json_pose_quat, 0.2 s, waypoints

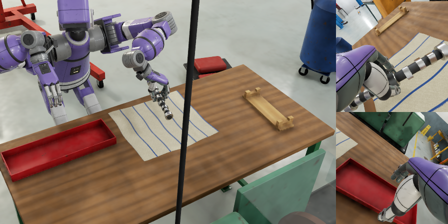R 457 -246 1088, 0 0 -100, 100 0 0, 81, tips 15 -1 124, 21 94 126, 4 95 125, -12 95 122. L 546 173 984, 5 -1 -100, -24 -97 0, 22, tips 16 -27 124, 22 -66 126, 4 -60 125, -13 -62 121. Base. Camera 1791 -622 2065, -65 44 -62, 54 84 4
{"right": {"position": [0.457, -0.246, 1.088], "rotation": [0.000, 0.707, 0.707, 0.000], "gripper": 0.081, "thumb": [0.015, -0.001, 0.124], "index": [0.021, 0.094, 0.126], "middle": [0.004, 0.095, 0.125], "ring": [-0.012, 0.095, 0.122]}, "left": {"position": [0.546, 0.173, 0.984], "rotation": [0.004, 0.992, -0.120, 0.026], "gripper": 0.022, "thumb": [0.016, -0.027, 0.124], "index": [0.022, -0.066, 0.126], "middle": [0.004, -0.060, 0.125], "ring": [-0.013, -0.062, 0.121]}, "base": [0.000, 0.000, 0.000]}

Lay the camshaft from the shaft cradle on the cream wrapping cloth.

{"right": {"position": [0.457, -0.225, 1.077], "gripper": 0.060, "thumb": [0.015, 0.011, 0.124], "index": [0.021, 0.083, 0.126], "middle": [0.004, 0.083, 0.125], "ring": [-0.012, 0.083, 0.122]}, "left": {"position": [0.545, 0.174, 0.986], "rotation": [0.007, 0.981, -0.194, 0.031], "gripper": 0.007, "thumb": [0.018, -0.058, 0.111], "index": [0.020, -0.044, 0.117], "middle": [0.004, -0.057, 0.124], "ring": [-0.012, -0.055, 0.119]}}
